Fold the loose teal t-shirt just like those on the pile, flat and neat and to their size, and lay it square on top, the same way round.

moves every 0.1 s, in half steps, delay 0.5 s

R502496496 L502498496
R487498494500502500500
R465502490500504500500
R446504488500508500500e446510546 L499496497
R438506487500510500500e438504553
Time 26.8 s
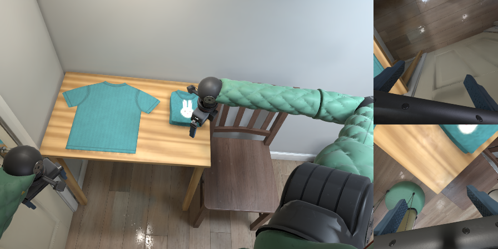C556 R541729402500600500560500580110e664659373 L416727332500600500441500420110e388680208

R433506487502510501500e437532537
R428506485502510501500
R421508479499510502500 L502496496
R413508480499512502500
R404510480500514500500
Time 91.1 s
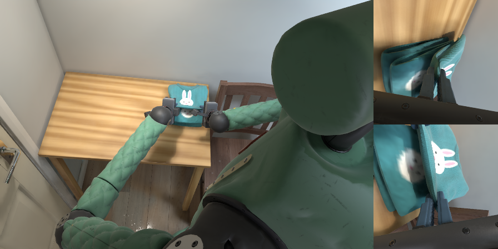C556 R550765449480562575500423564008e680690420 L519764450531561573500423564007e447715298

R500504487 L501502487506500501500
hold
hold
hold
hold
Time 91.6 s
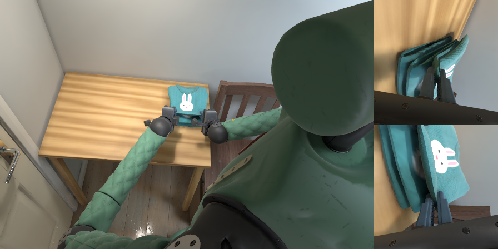C556 R550768444480555581500417556008e679696413 L519768444531553579500417556007e449720288

R501498494 L501498494
R501498489 L501498489e512508492
R499498488 L499498488e518512489
R501498489500500500506 L501498489500500500506e517512492
R501496494 L500496496
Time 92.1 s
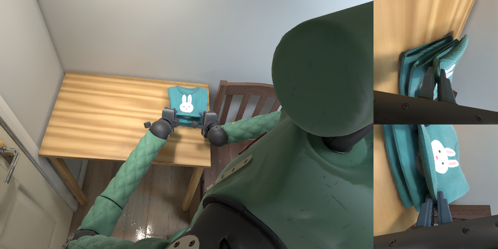C556 R550769443479554582500416555008e678697412 L519768444531552580500416555007e451722285

R501494498500500500518 L501494498500500500518
R501490503 L499490502
R500492504500500500507 L498492504500500500506
R499490506 L500488504
R500492500 L501490498
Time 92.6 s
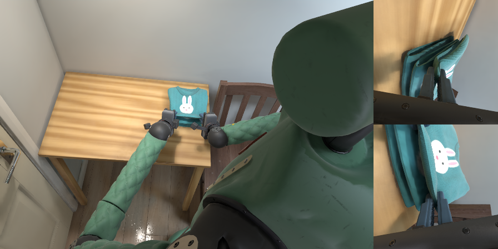C556 R550769441479553582500416555008e678698411 L519768442531552579501416555011e454724282

R500492487 L501492487
R498492475 L501492474
R499492464 L499492464
R498490462 L498488462e490500473
R498486462 L499484460e490498473
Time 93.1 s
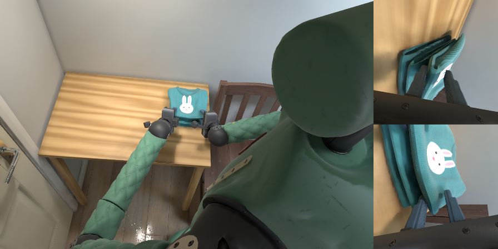C556 R550767442480553582500416555032e679697412 L519767443531552579501416555032e454724283

R500480462 L500480462500500500503e490498473
R499466469 L500468471500500500503e489496482
R500458480 L499456482500500500503e487494494
R500466491 L498466490e489494499
Le494496504
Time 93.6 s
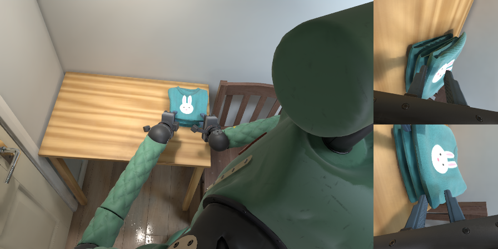C556 R549765435479553582500416554032e679699409 L519765436531552580501416554032e453725277

hold
hold
hold
L502496496
hold
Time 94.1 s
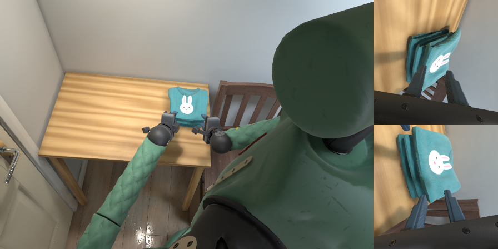C556 R549758430479553582500416555032e680698408 L518758431531552579501416555035e451725271

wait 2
R508494512490502498504 L493494515492498503500
R516492527479504497500e508464541 L486492531481496507500e485482561
R521492536476502495500 L482490538477496507500
R520492538476502495500 L482492540474498508500
R519490535476504495500 L482490538474498508500
R519490535476504495500 L482490538476496509500
R519490535476502495500 L481492536476496509500e496468582
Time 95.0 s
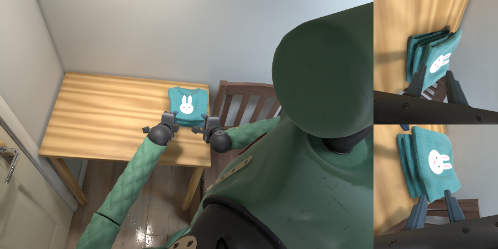C556 R550758431480556581500418557032e680698409 L518757432531554578501418557035e451724273

R518492537475502497500 L482492540475496506500e496464586
R518494541475504497500 L483494543475496506500
R518496541476504495500 L484498543476498509500
R518498543476504495500 L484498545476498509500
R518500541476502495500 L484500545476496509500
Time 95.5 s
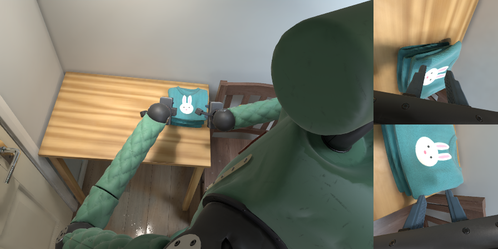C556 R554757440485571568499431572036e683685421 L513756442525570567504431572035e448718292

R517500541476502495500 L487502542476496509500
R516502538476504495500 L488504541476496509500
R512506536476504495500 L487508538477496507500
R511510534475502497500 L489512534477498507500
R509514528475502497500 L491516529476498509500
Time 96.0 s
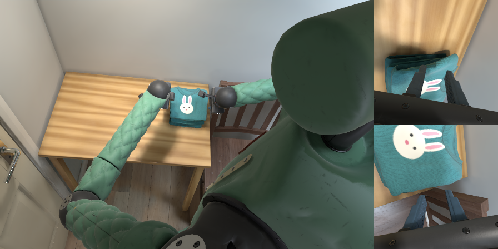C556 R559756453490587549500451587036e685671432 L508756455517586548506450587035e448709312

R508518526476504495500 L495520524476496509500
R507522519476504495500 L495524520476496509500
R505524513476504495500 L499528513476496509500
R503526508478502496500 L500528509477496507500
R500528504478502496500 L499526506479498508500
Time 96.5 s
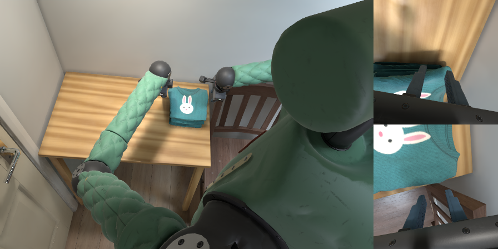C556 R563759464494596528500472596036e683660440 L505759467510595528506471596035e455701332

R500518500486502498500 L499516502487498505500
hold
hold
hold
hold
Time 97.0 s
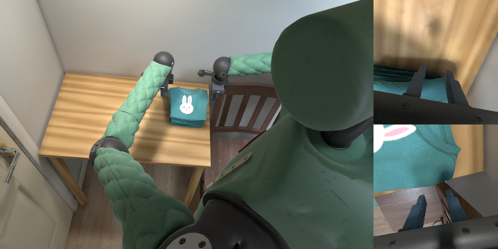C556 R564766469499600507503494600036e680663442 L504767472502600506504494600035e466694348

hold
R503498499
R503498499
R503498499
L500496496
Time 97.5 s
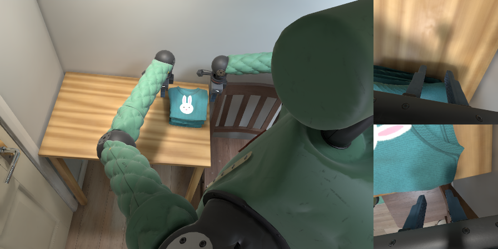C556 R564768470500600500503500600036e678665442 L504769473500600500503500600035e470692351

hold
hold
R497496497 L502500496
R493498497 L506504496
R490498498 L507504494
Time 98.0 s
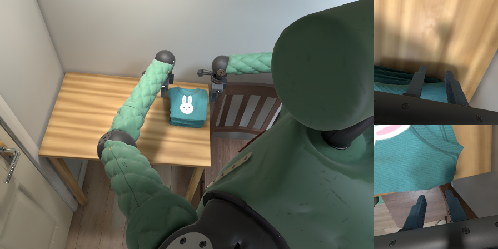C556 R565768470500600500503500600036e678665442 L504769473500600500503500600035e470692351

R490498498 L507504494
R490498498 L507502494
R491498496 L509500495
R491498496 L511500496
R493500497 L512498497
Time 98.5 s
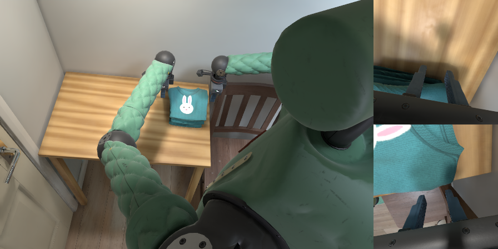C556 R564769470500600500503500600036e678666442 L504770473500600500503500600035e470692351

R492500498 L512498497
R490500498 L512496497
R490502498 L514496498
R490502498 L514496498
R492500498 L515496496
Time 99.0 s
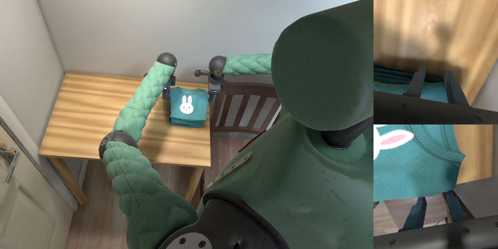C556 R561769470500600500503500600036e676669442 L506772472500600500503500600035e472693351

R492500498 L513496495
R490500498 L512496497
R490500498 L512498497
R490500498 L512498497
R490500498 L511498496
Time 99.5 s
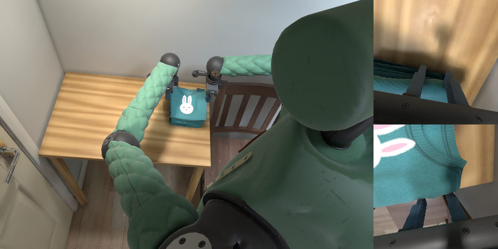C556 R559770470500600500503500600036e674672441 L510772472500600500503500600035e473693352

L509498495
hold
hold
hold
hold
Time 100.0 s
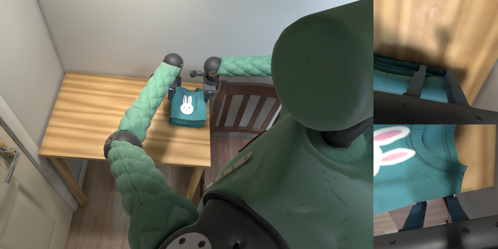C556 R556771470500600500503500600036e672675441 L513772472500600500503500600035e475693352

R503498497 L497496497
R508496497 L493496497
R512496497 L488494497
R512494497 L486494498
R512492497 L484494497
R512492497 L484494497
R512492497 L484492497
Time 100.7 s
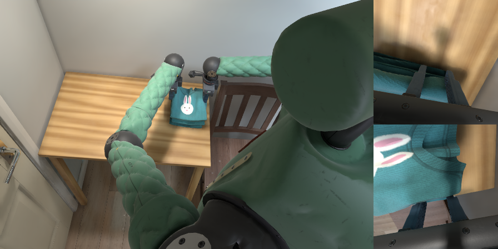C556 R555771470500600500503500600036e672675441 L514772472500600500502500600035e475694352

R512490497 L486490498
R512488497 L487490499
R511486496 L488488497
R510484498 L488484497
R508482497 L490482498
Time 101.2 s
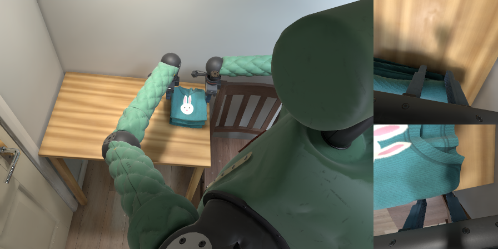C556 R559770470500600500503500600036e674672441 L510772472500600500503500600035e473693352

R506480496 L493480497
R506480496 L493480497
hold
R501492498
hold
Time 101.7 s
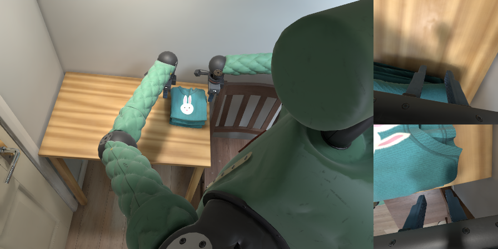C556 R561768470500600500503500600036e676668442 L506769472500600500503500600035e470692351

hold
hold
hold
R500496496 L500494496
hold
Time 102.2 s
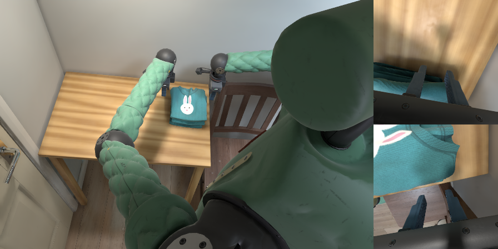C556 R562765470500600500503500600036e678664443 L505767472500600500503500600035e469691351

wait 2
R495484502501500503496 L509484500499500497497
R486474507499500506493 L518472504498500495495
R482472510499500506500 L523468506501500494500
R481480509501500507496 L526474505501500494500
R475484511501500507500 L532480508499500493497
R473490512501500507497 L535486510500500491494
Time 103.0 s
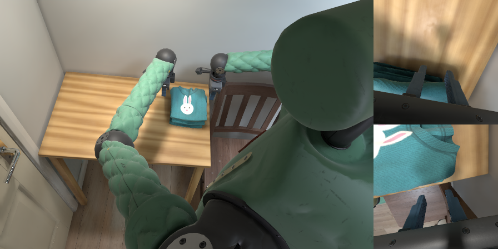C556 R562765470500600500503500600036e678664443 L505766472500600500503500600035e469691351

R470496513501500507500 L538494509502500492500
R468500512501500507500 L537500506501500494500
R470506508501500507500 L535504505501500494500
R475512506501500507495 L531508503499500493495
R481514502500500509500 L523514502499500493500
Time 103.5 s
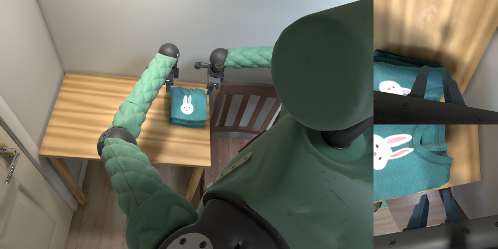C556 R557760473494600500503500600027e677664444 L511761474506600499503500600027e471690353

R487516500500500509500 L515514500501500494500e527488519
R494518499501500507500 L510516498502500492500e521490516
R497518497501500507495 L503516497502500492495e522494514
R500520496501500507500 L500520496501500494500e522494514
R503520495501500507500 L498518495501500494500e517490516
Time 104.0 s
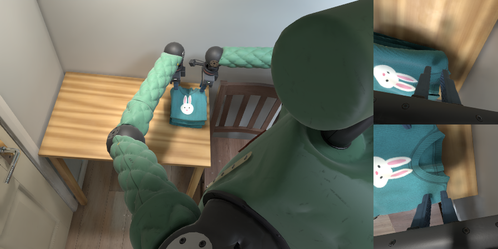C556 R550762476488599501503500600019e673670443 L520762477512599499503500600019e477690356

R504512495 L498510495e510486516
R506502496 L497502497e511482518
R507498499 Le516484518
R508498497
R508498497 L500498496
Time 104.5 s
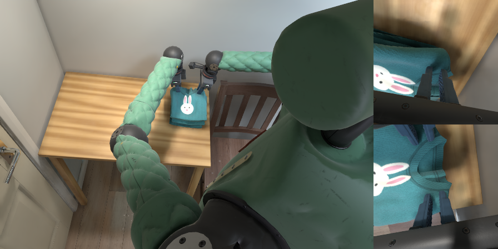C556 R548767476481598501503500600014e673674440 L522767477519598499503500600014e479691356

R508498497 L497498497
R508498497
R506498496 L497496497
R506498496
R508498497 L497498497
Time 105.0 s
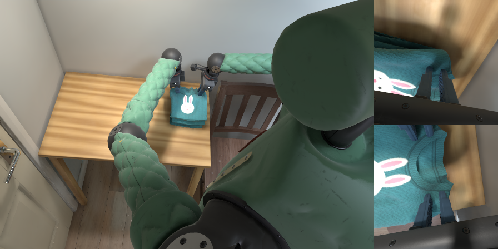C556 R549769476479598501503500600014e675673439 L522769477521598500503500600014e477689357

hold
hold
hold
R498486499499500497500 L502486496499500502500
R496474498500500496504 L503474497500500504504
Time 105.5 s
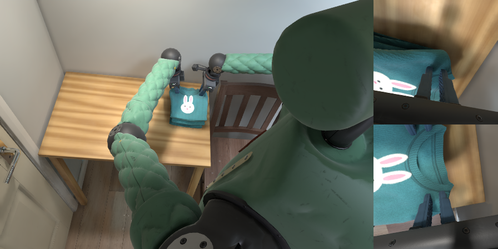C556 R551769476479598501503500600014e676672439 L521769477521598499503500600014e477689357

R497468497501500494500 L503468499501500507500
R503470495501500494508 L499470497501500507508
R505472494501500494500 L494474493501500507500
R510476492499500493504 L486478492499500506504
R514482489499500493500 L478482490499500506500
